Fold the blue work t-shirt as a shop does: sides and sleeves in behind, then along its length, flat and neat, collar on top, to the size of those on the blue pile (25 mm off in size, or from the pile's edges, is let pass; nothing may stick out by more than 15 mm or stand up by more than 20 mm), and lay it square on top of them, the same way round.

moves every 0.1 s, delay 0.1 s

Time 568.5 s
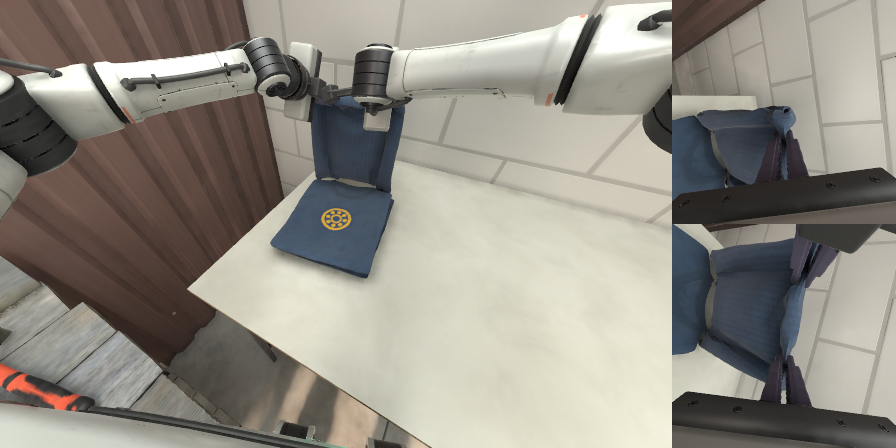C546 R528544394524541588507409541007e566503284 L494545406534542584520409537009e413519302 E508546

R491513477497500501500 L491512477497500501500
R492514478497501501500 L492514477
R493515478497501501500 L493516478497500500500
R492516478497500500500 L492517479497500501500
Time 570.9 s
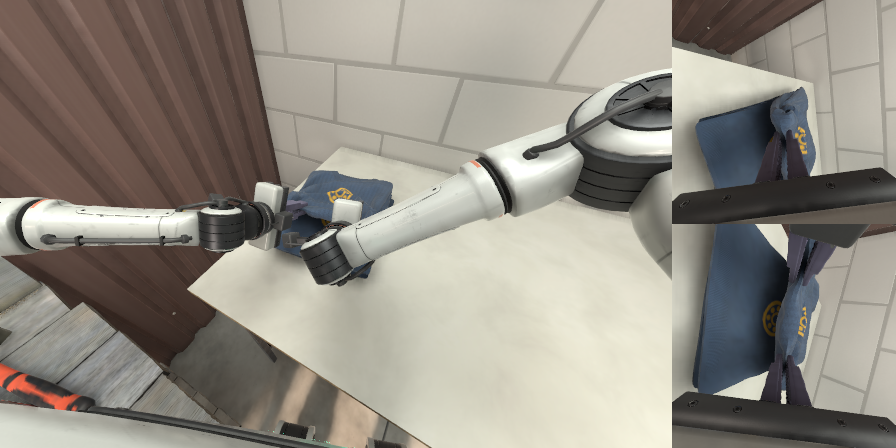C546 R511597345523553582513415551007e558519289 L477597357533552579521415548009e385541285 E508546

R494522483504501500500 L494522483503499497500
R493519480504501500500 L493519480503499498500
R493514479504501500500 L493515479503499498500
R494508482504501500500 L493509482503499498500
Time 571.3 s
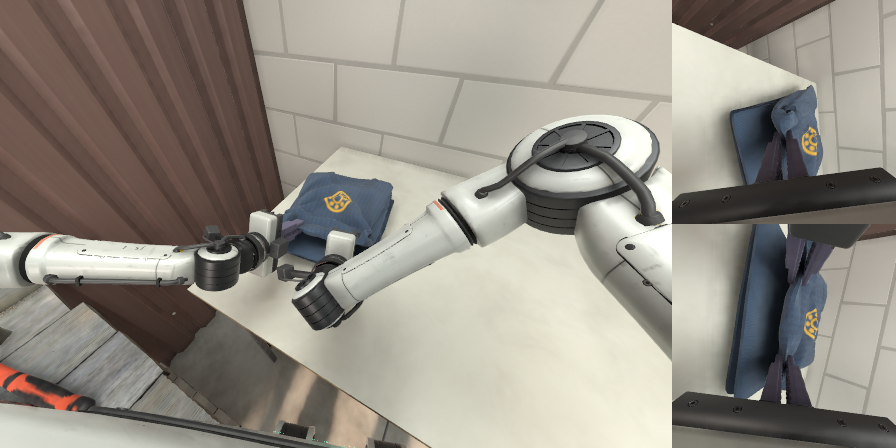C546 R508605337524547585514412545007e551527290 L474605349533547582517412544009e382548280 E508546

R495504486 L495504485502500498500
R497502492 L497501492
hold
hold
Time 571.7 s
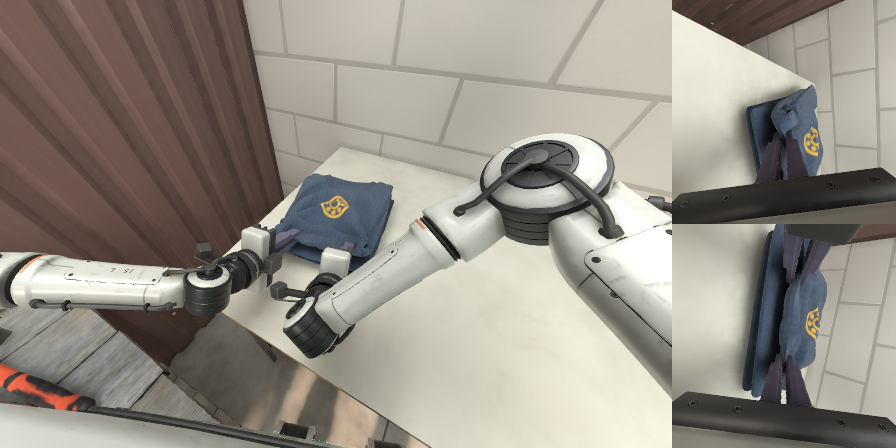C546 R507606333524545586514411543007e548529290 L473606345534545582516411542009e380550278 E508546

L500500500
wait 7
R500500499
hold
hold
R500500500
hold
hold
hold
hold
hold
R500501498501500501500 L500501498
R500501496 L500501496500500499500
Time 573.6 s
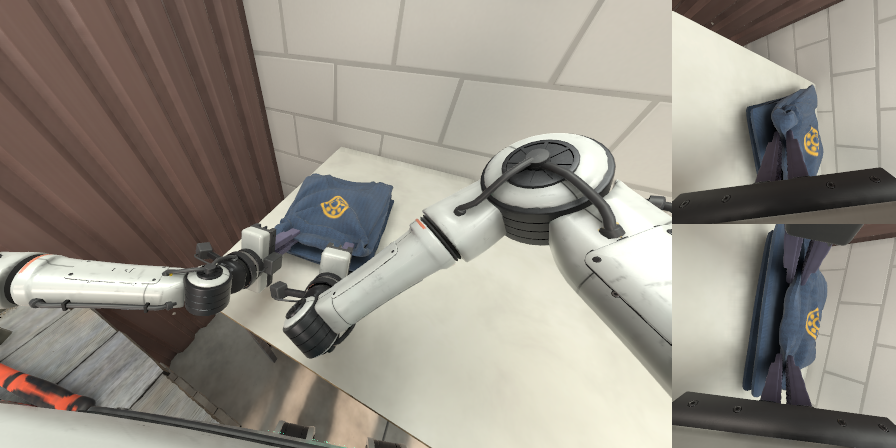C546 R507606333524545586514411543007e548529290 L473606345534545582516411542009e380550278 E508546

R499502494501500500500 L500502495
R498502493501500500500 L500502493501499499500
R498502493 L499503492
R499503493 L499502493
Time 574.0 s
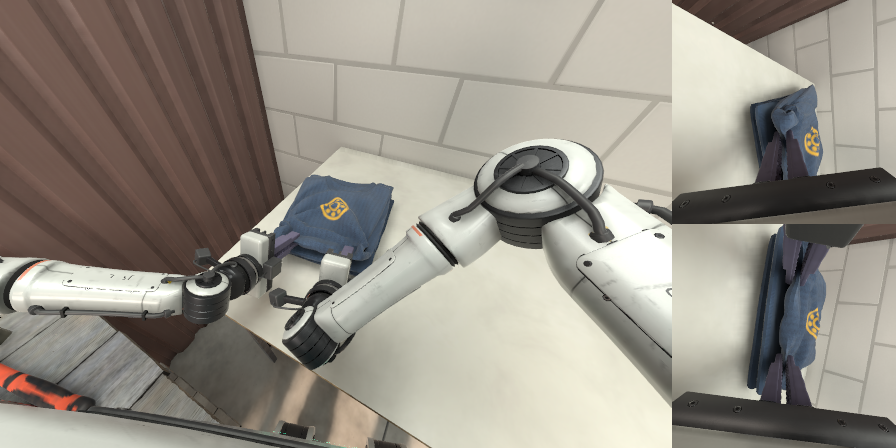C546 R507607330524544587514410542007e547531290 L473607342534544583514410541009e380551277 E508546

R499503494 L498502494
R499502495 L498503495
R500501497500501500500
hold
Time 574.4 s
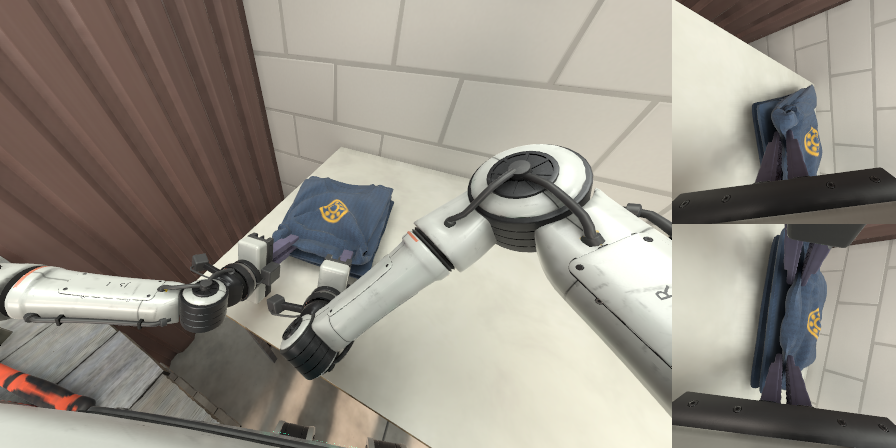C546 R506608328524544587514410541007e546532290 L472607340534543584514410541009e379552276 E508546

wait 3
R500499501 L499501500499500500506
R500499502500500500509 L500501500499500500510
R500498502 L500500500499500500508
R500497502500500500517 L500499501499500500515
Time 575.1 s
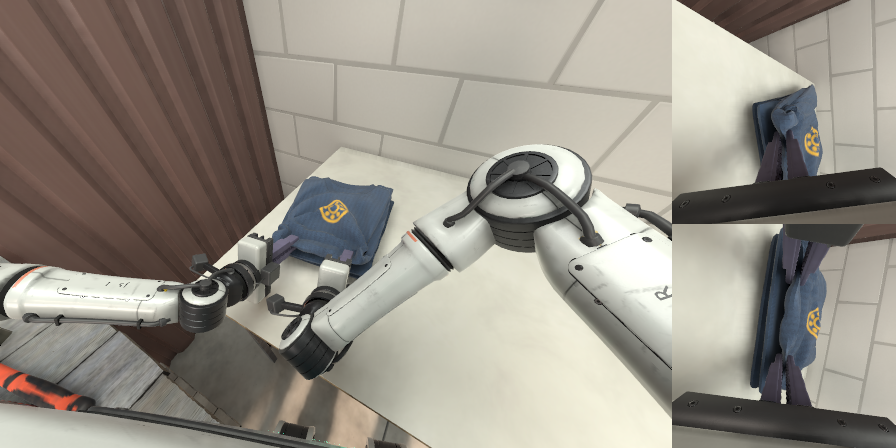C546 R506607329524543587514410541007e546531290 L472607340534543583514410541010e379552276 E508546

R500496501499500501500 L499501499498500500500
R500496500499500501520 L499499499498500500511
R500497499 L499498499
R500497499499500500500 L498500497498500500504
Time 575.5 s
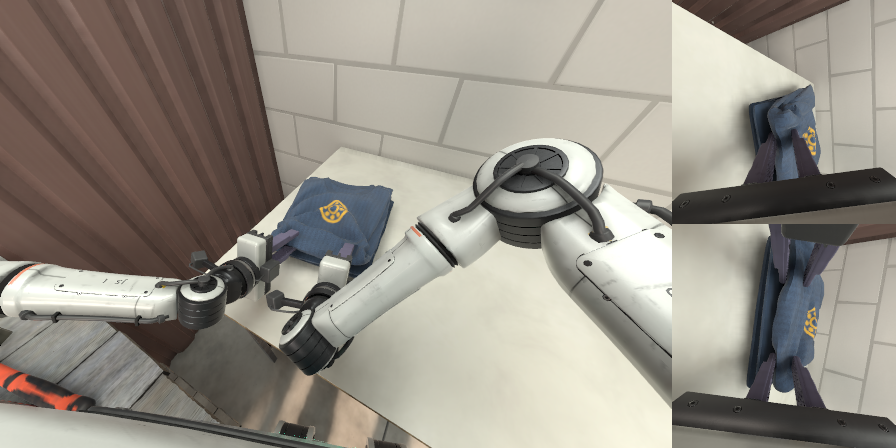C546 R506606329524545586515411542030e547530290 L472606341534544583514410542028e379551276 E508546

R499497499
R499498498 L499500498
L499500499499500501500
R500500500500500500503 L499501499
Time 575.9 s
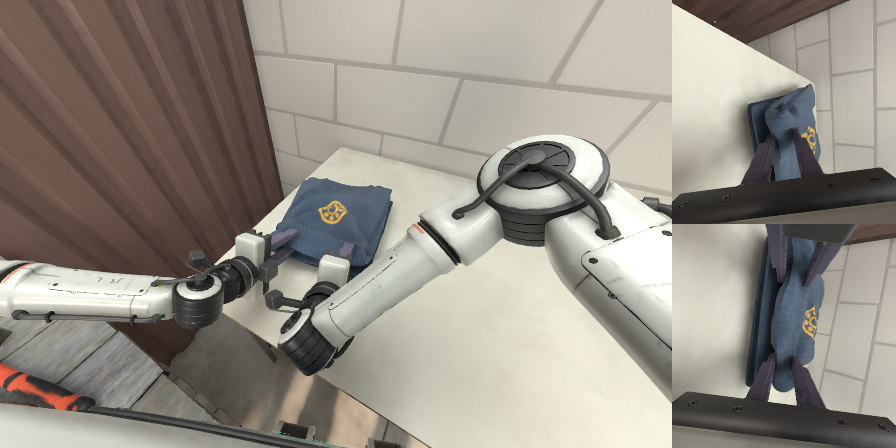C546 R506605328524545586515411543030e547529290 L472605340535545582514411543032e378550275 E508546

L499501499
hold
hold
hold
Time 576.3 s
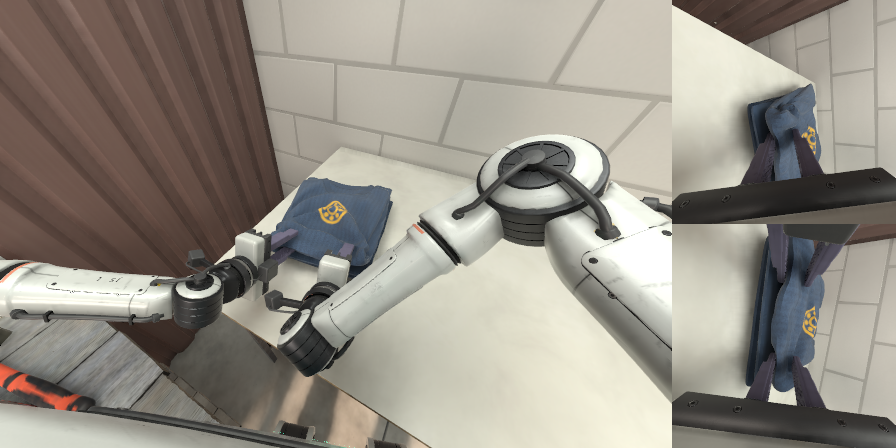C546 R506605328524545586515411543033e547529290 L472605340534545582515411543032e378550275 E508546

hold
R500500500500500500497
R500500500500500500509
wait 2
R499500496499500500503 L498501496498500500500
R497499492498500500500 L497501492497500501503
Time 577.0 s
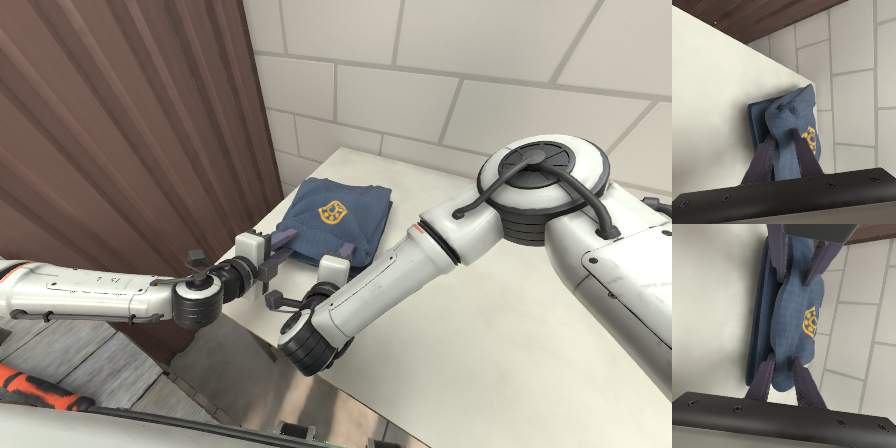C546 R506605328524546586515411543033e547529290 L472605340534546582515411543032e378550275 E508546

R495498488497500501500 L495499487497500502503
R495498484496500501503 L493498485496499502500
R496496482494500502500 L492496483494499502500e493489495
R496494483493500502500 L492494484493500502500e493486494
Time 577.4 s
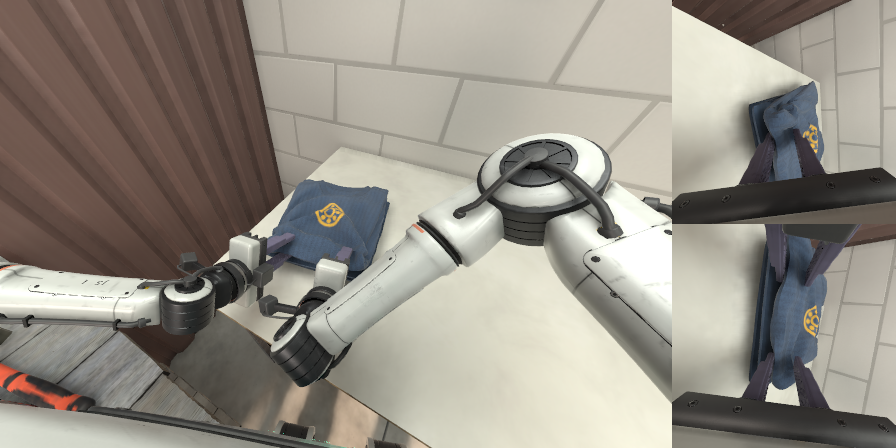C546 R504604322523551583516414548036e547529290 L469604334533551579517414548035e376547273 E508546

R499493487493500502500 L495492489493500502500
R501492491494500502503 L497491495494500502504
R503489495495500502500 L498489499495500502500
R504487498495500502500 L498487500495500502506
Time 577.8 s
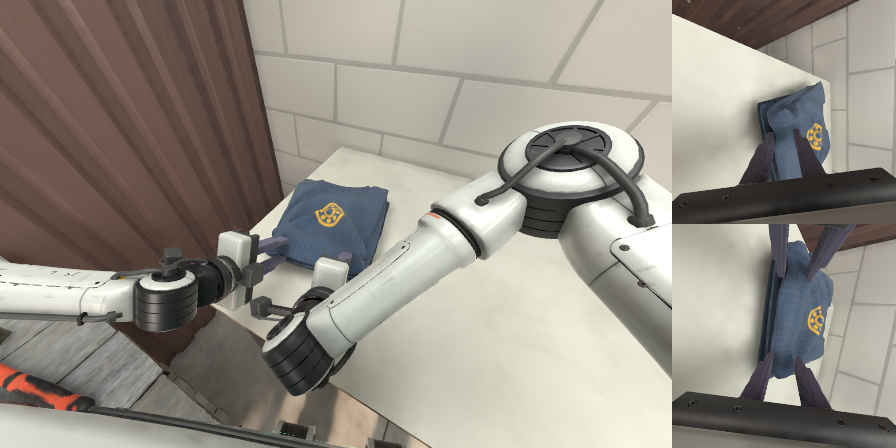C546 R504600317521559578519420556039e552525290 L467601330531560574519420557035e374541271 E508546

R505485498495500502500 L497485502495500502500
R505483499495500502504 L497483503495500502508
R504481501495500501500 L495481504495500501500
R504480502496500501500 L494480504495500501500
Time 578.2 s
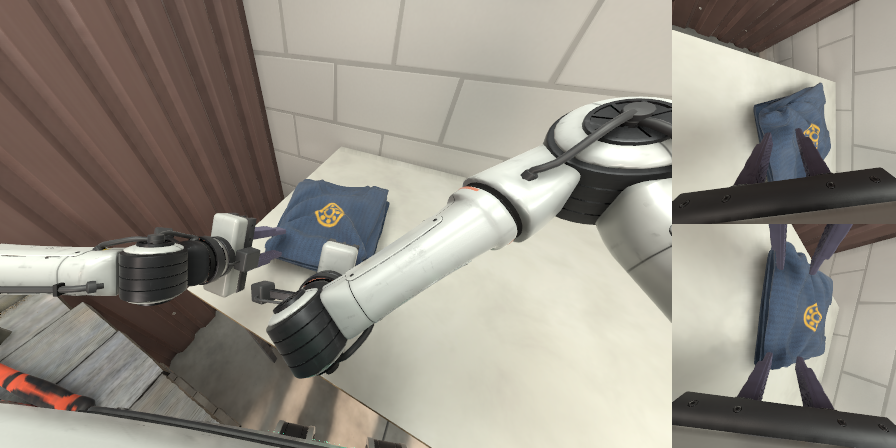C546 R506593316519566573521425562043e560519289 L466594330529566569522425562043e373536271 E508546

R504483502497500501500 L495483504496500501500
R503487502497501501500 L497487503498500501500
R501493501 L498493502499500501500
R500498500500500500500
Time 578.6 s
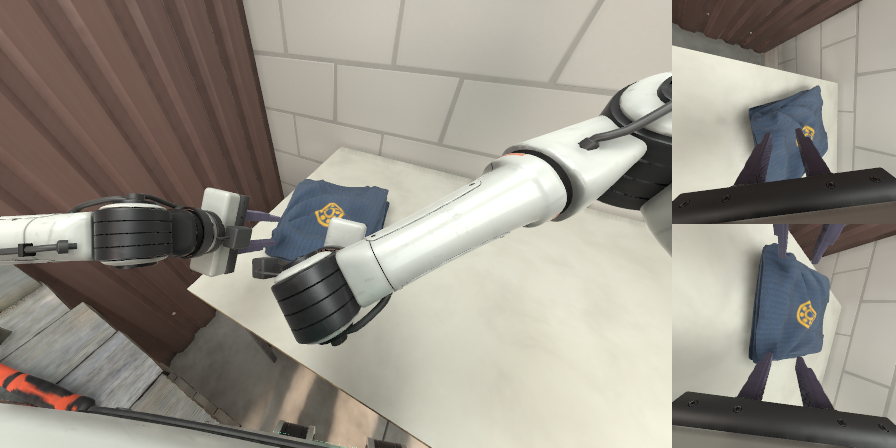C546 R507586317519570569523428566043e564516289 L464587332529570566523428566043e372533270 E508546

R500500500
hold
R501500501 L500500501
R503499505500503502500 L500499505500502502500
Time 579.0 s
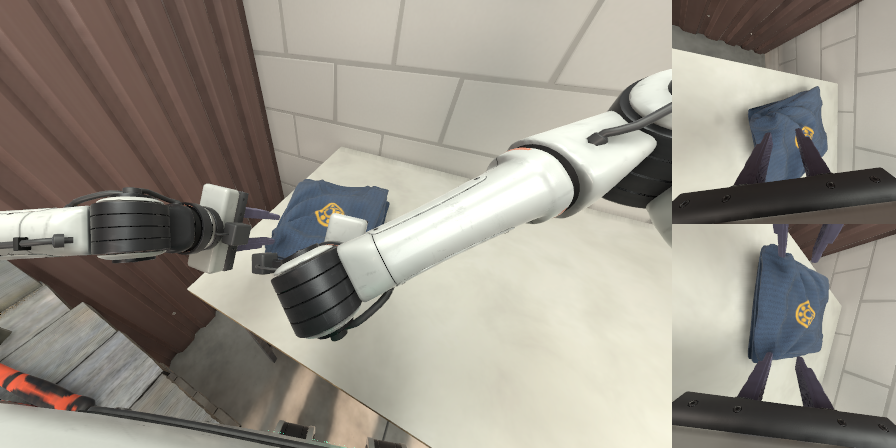C546 R508586317518569570522428566043e564516289 L464587332528570566523429566043e372533270 E508546

R505497510500506505503 L500497510501505505503
R508496515500509507500 L500495517501508508500
R511495519500511509500 L500493522501510510500
R512495521500512510500 L500493523501510511500
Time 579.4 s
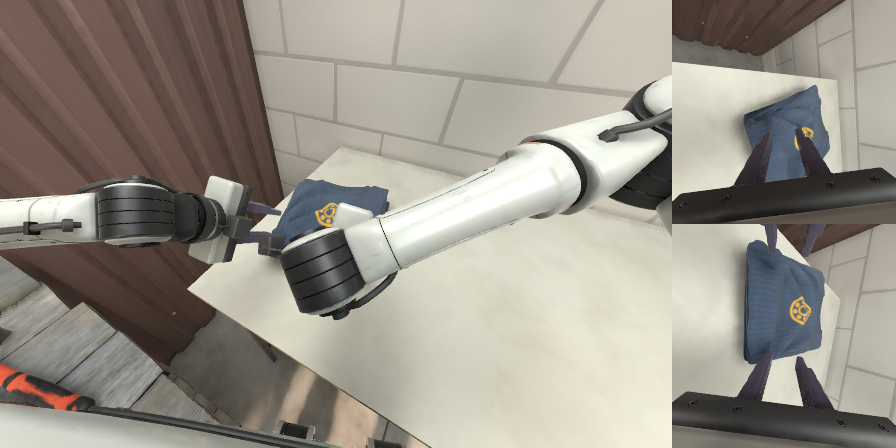C546 R510585322520571568535430563045e569517288 L464585338528572564535431563043e374531273 E508546

R511494522500512510500 L500494523502510511500e509489512
R511495521500512510500 L499495522502511511500
R511496521500512510500 L500495522502511511500
R510496521500512510500 L501496522501511511500
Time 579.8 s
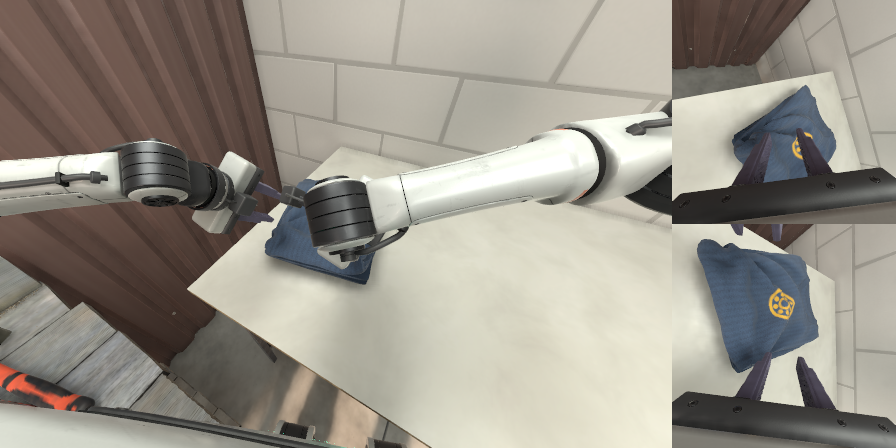C546 R515582331521575563556438555046e576518287 L464582347525575561556437554046e378527278 E508546

R510497520501512510503 L501497522501511511503
R509498520501512510500 L500498521502510511500
R510498520500512510500 L501498520502510511500
R510499520500512510500 L501499520502511511500
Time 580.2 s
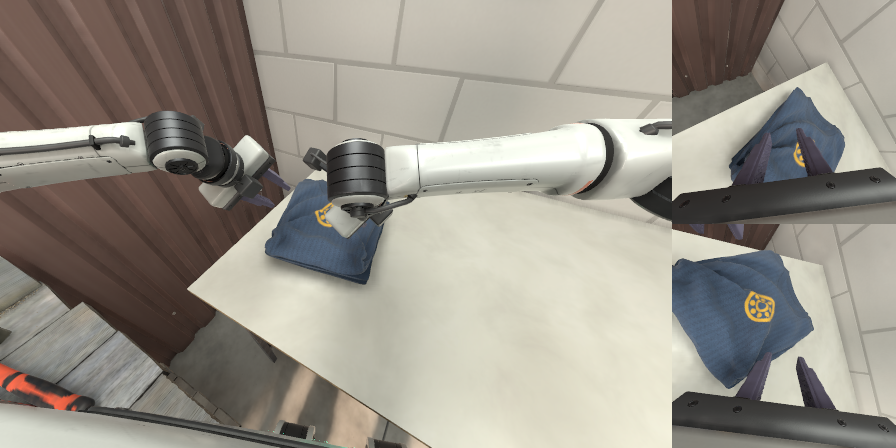C546 R520581340521578560574448542046e580521287 L464581357522578559574447542046e383524284 E508546

R509500520501512510500 L502500521501512511500
R508500519501513509500 L502500520501512510500
R508500519501513509500 L502500520501512509500
R508501519501512509500e501502500 L502501519501512509500
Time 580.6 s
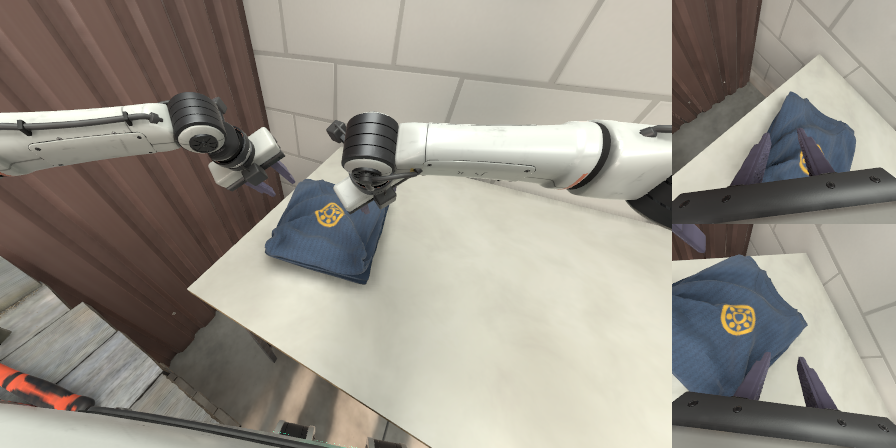C546 R524581349521580556588460526049e581524287 L465581366520580556587460527049e389522288 E508546

R509501519501512509500 L502501519501512509500
R508501519501513509500 L503501519501512509500
R507502519501513510500 L503502519501512509500
R507503519501512510500 L503502519500512509500
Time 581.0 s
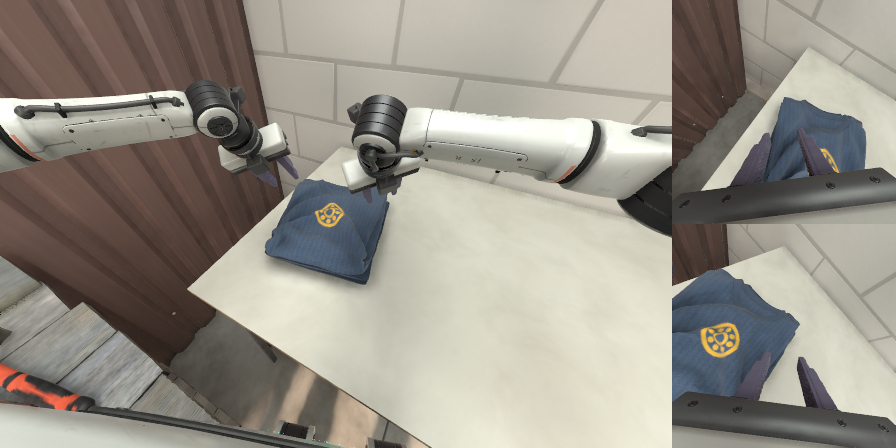C546 R527582357520583553596473507049e581526287 L466582374519583553596472510049e395522293 E508546

R508503518501512509503 L503503518500512509503e517495510
R507503518501512509500 L503503518501512509500
R506504518501513509500 L503503518501512510500
R507505518501513509500 L503505517501512510500
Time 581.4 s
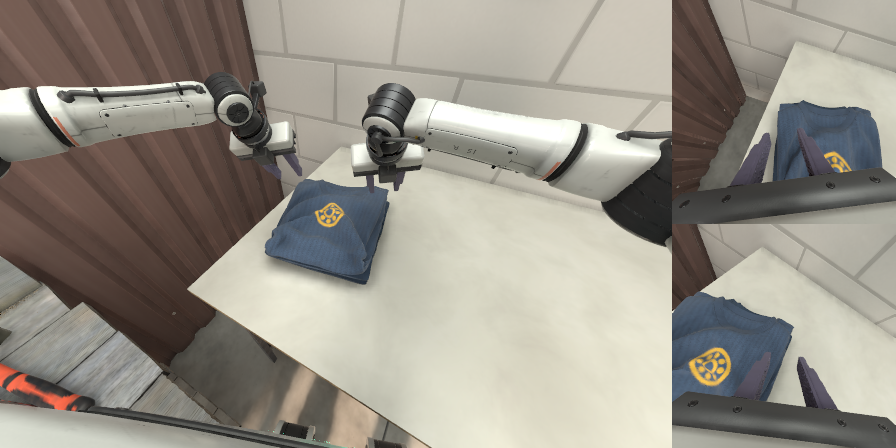C546 R530583366517585550598487489052e579529288 L467583383516585550599486492050e403520298 E508546

R507504517501512509500 L504505516501512509500
R505504514501510507500 L503504513501510507500
R503503510501507505500 L503503510501507505500
R501501505
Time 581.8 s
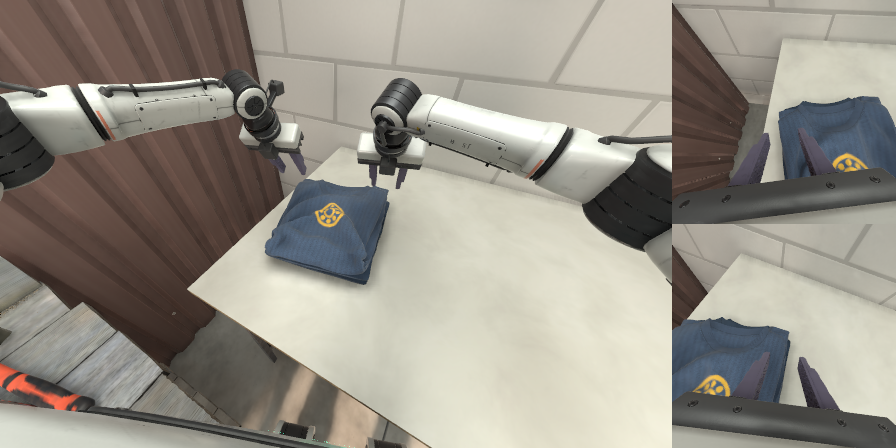C546 R533585372515587547596498472052e577531288 L469585389514586548597498476052e410522301 E508546

R501500502500501501500
L500499500500500500500
hold
L500500500
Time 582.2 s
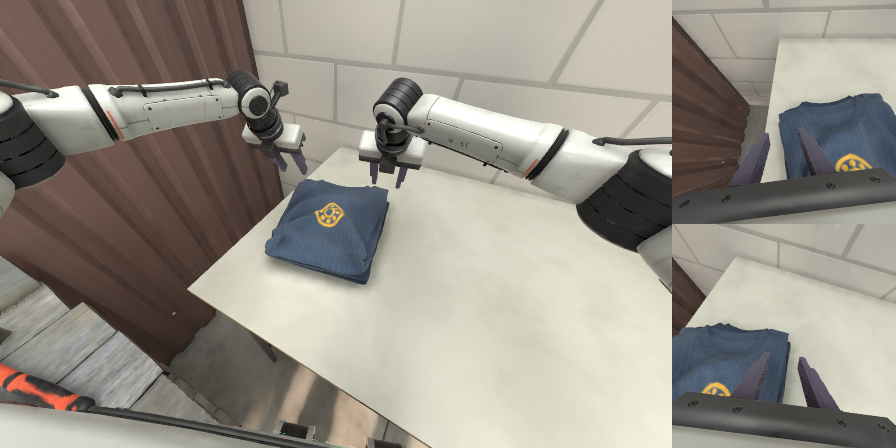C546 R533585373515587547595500470052e577531288 L469585390513587548597500474052e410522301 E508546

R500500500 L500501500
R499502503 L500504503
R498506507500500500503 L501507505499500500503
R498511511499500500500 L503512507
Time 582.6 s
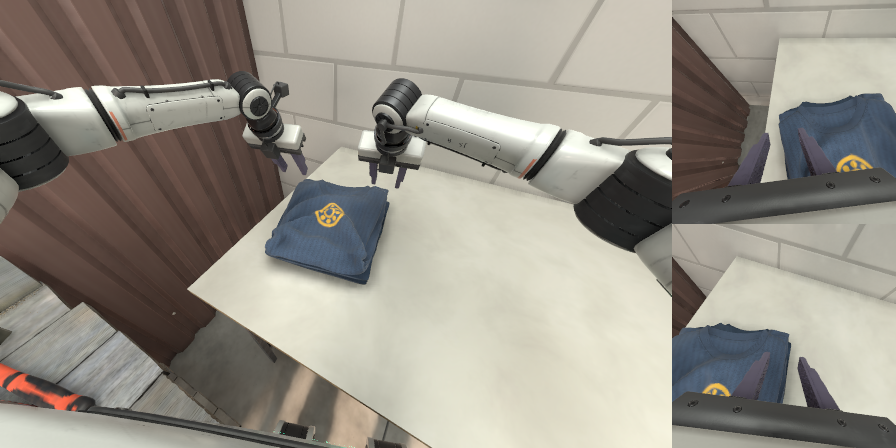C546 R533587375515587547595500470052e575531289 L469587391513587548597499474052e411523302 E508546

R498514513 L504516508499500501500
R498515513499500500500 L503517509499500501500
R499516511499499500500 L503517507498500501500
R500516509499499501500 L502517506
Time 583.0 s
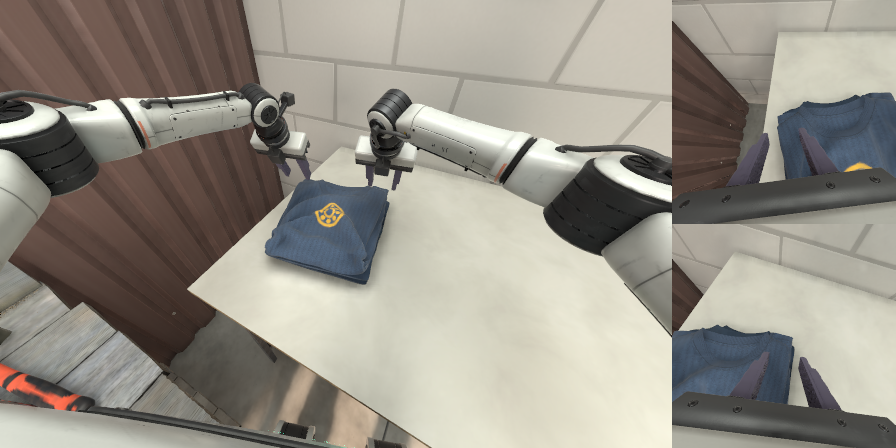C546 R532593380514588546596499471055e569534290 L471594394512588546597500474055e417527304 E508546

R501517508499500501500 L502518505499500501500
R501517507498500501500 L501519505498500501500
R500518506 L501519504498500500500
R501515504499500500500 L501515503499500500500
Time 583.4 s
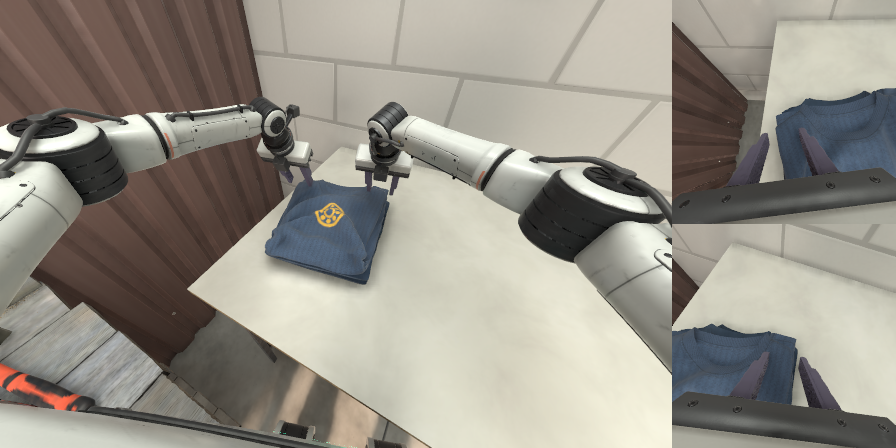C546 R533601383513589543596500471055e564538290 L471602396512589543597500474055e422532306 E508546

R501511502499500500500 L501510502499500500500
L501505501
R500502500
hold
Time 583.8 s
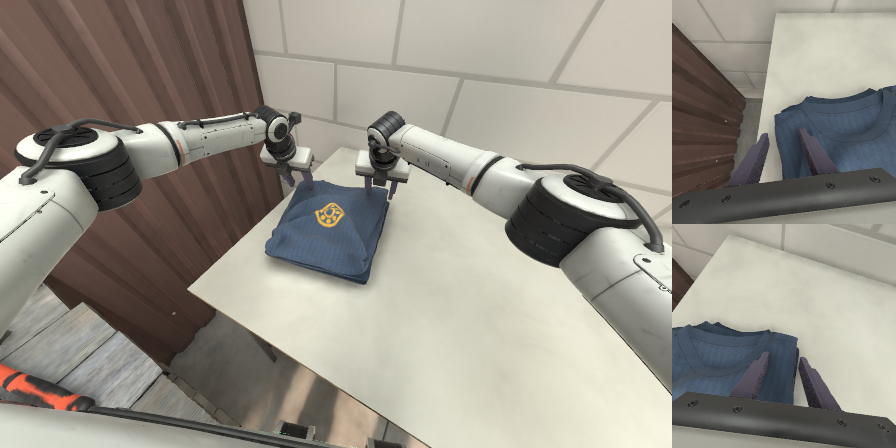C546 R533604384513590542596500471055e562539290 L472605397512590542597500474055e423533306 E508546

hold
R498500501500500500493 L501500500500499500493
R497500501500500500486 L503499499500500500486
R496500501 L504499499e502496501
R496500501500500500481 L504500499500500500479
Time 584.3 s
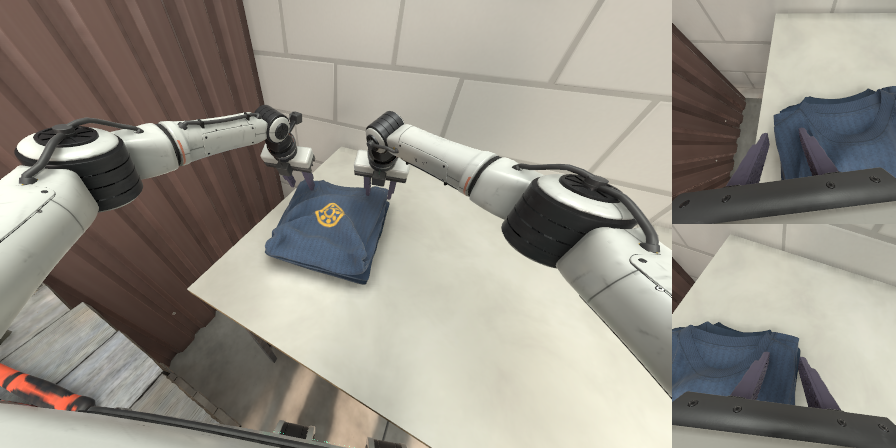C546 R532604384513590542596500471043e561539290 L473605397512590542597500474055e424533306 E508546

R496500501 L504500499
R496500501500500500490 L504500499500500501487
R496500502500500500490 L504500499
R496500502500500500495 L504500499500500500491
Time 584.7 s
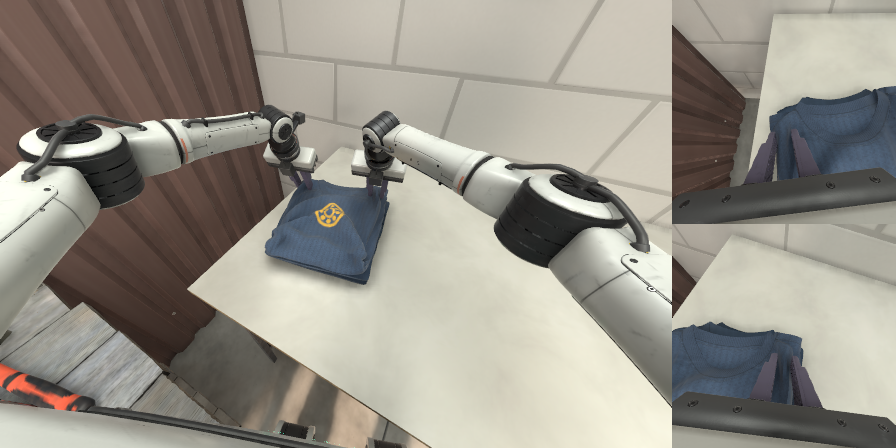C546 R530604384513590542596500471024e557539290 L474605396511590542597501474027e425532306 E508546

R496500501 L504500499
R497499501 L503500499500500500503
hold
R499500500 L501500500
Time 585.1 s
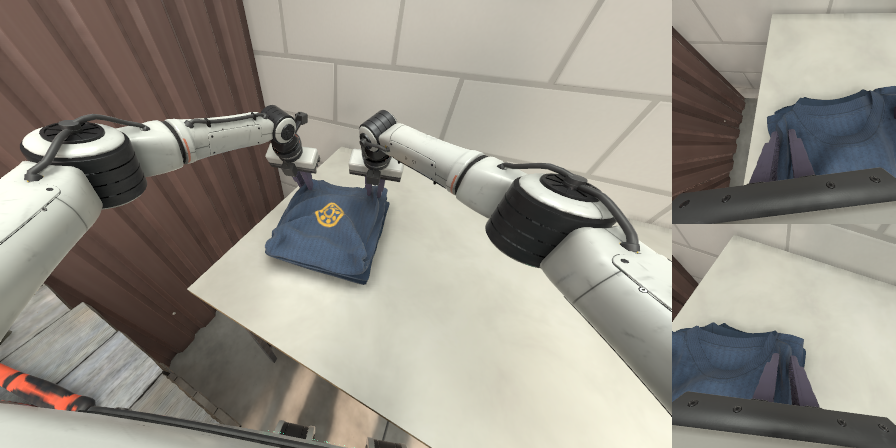C546 R529604385513590542596500471019e556539290 L476605396511590542597500474018e426532306 E508546

hold
hold
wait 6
R499500501500500500492 L501500499500500500490
R498500501500500500490 L503500499500500500490
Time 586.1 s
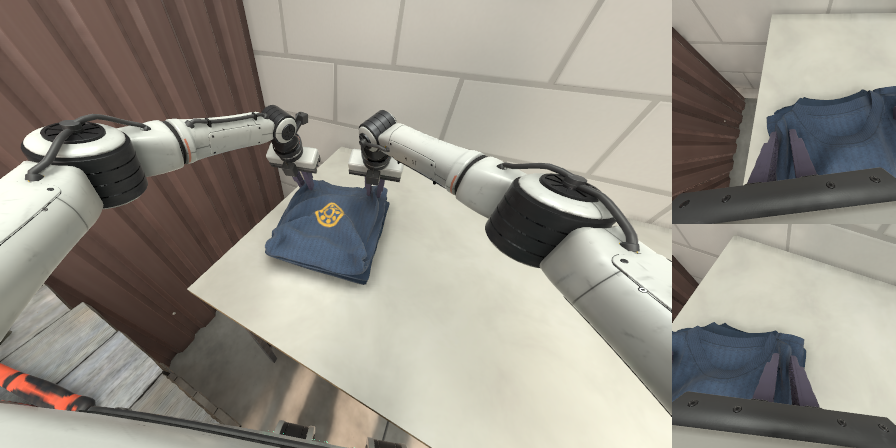C546 R529604385513590542596500471019e555539290 L476605396511590542597500474021e426532306 E508546

R496500501500500500490 L504500499500500500490
R497500501 L504500499
R498500501500500500493
R499500501500500500495 L500500500500500500494
